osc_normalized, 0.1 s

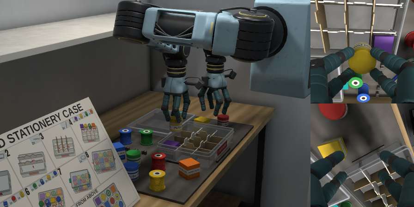R 352 -170 110, 0 1 -100, -91 42 1, 51, tips 19 -34 131, 19 33 131, -19 33 131, -19 -33 131. L 391 20 131, 0 1 -100, -14 99 1, 22, tips 19 19 130, 19 -19 130, -19 -20 130, -19 20 130. Base. Camera -290 1129 580, 54 -79 -30, -83 -56 -1

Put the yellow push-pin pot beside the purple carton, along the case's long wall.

[0.000, 0.000, 0.000, 0.000, 0.000, 0.000, 0.08, 0.000, 0.000, 0.000, 0.000, 0.000, 0.000, 0.000, 0.000, 0.000, 0.000, 0.000, 0.000, -0.001, -0.001, -0.004, -0.001, -0.004, -0.004, 0.87, 0.000, 0.000, 0.000, 0.000, 0.000, 0.000, 0.000, 0.000, 0.000, 0.000, 0.000, 0.000, 0.000, 0.000, 0.000]
